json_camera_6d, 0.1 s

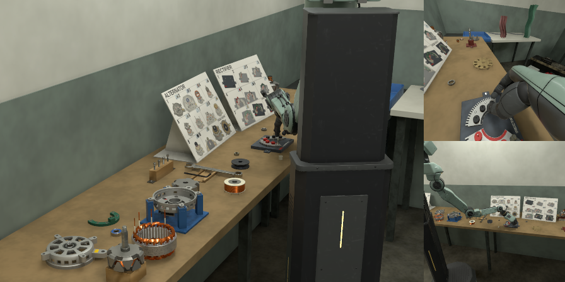R 291 -34 2743, -26 68 68, 87 -14 48, 4, tips 20 40 149, 21 75 150, 8 52 89, -13 48 79. Base. Camera 884, 0 -95 -32
{"arm": {"position": [0.291, -0.034, 2.743], "rotation": [-0.420, -0.720, 0.553, 0.868, -0.141, 0.476], "gripper": 0.004, "thumb": [0.020, 0.040, 0.149], "index": [0.021, 0.075, 0.150], "middle": [0.008, 0.052, 0.089], "ring": [-0.013, 0.048, 0.079]}, "base": [0.000, 0.000, 0.000]}

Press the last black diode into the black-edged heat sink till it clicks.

{"arm": {"position": [0.292, -0.036, 2.742], "rotation": [-0.397, -0.723, 0.566, 0.872, -0.103, 0.479], "gripper": 0.000, "thumb": [0.020, 0.045, 0.149], "index": [0.021, 0.071, 0.150], "middle": [0.007, 0.052, 0.090], "ring": [-0.013, 0.048, 0.079]}, "base": [0.000, 0.000, 0.000]}
